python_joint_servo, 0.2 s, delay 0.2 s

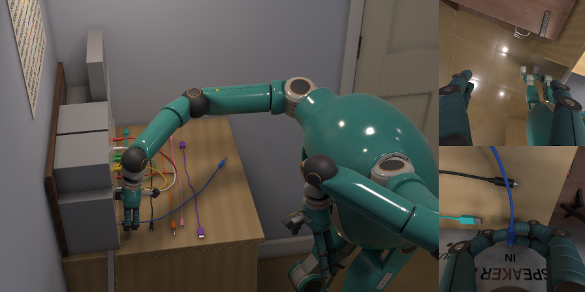R joints 105 49 -79 64 87 -77 -42, 670 -195 38, 16 -2 -99, 15 99 1, 5, tips 0 -13 130, 12 9 131, -12 9 132. L joints 110 101 -54 123 -61 105 -35, 364 311 262, 0 0 -100, 0 -100 0, 126, tips 0 75 145, 12 -74 147, -12 -74 147. Torso joints 403. Base. Camera 980 1171 1305, -33 -74 -58, -91 42 -1
right.servo_j([1.832, 0.858, -1.373, 1.124, 1.512, -1.342, -0.731])
right.gripper.move(0.005)
right.move_thumb(0.000, -0.013, 0.130)
right.move_index(0.012, 0.009, 0.131)
right.move_middle(-0.012, 0.009, 0.132)
left.servo_j([1.919, 1.757, -0.936, 2.140, -1.058, 1.833, -0.618])
left.gripper.move(0.126)
left.move_thumb(0.000, 0.075, 0.145)
left.move_index(0.012, -0.074, 0.147)
left.move_middle(-0.012, -0.074, 0.147)
torso.move(0.403)
base.move(0.000, 0.000, 0.000)

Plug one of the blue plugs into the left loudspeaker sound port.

right.servo_j([1.834, 0.821, -1.367, 1.026, 1.514, -1.339, -0.792])
right.gripper.move(0.000)
right.move_thumb(0.000, 0.011, 0.111)
right.move_index(0.012, -0.011, 0.117)
right.move_middle(-0.012, -0.014, 0.116)
left.servo_j([1.919, 1.753, -0.938, 2.137, -1.061, 1.834, -0.617])
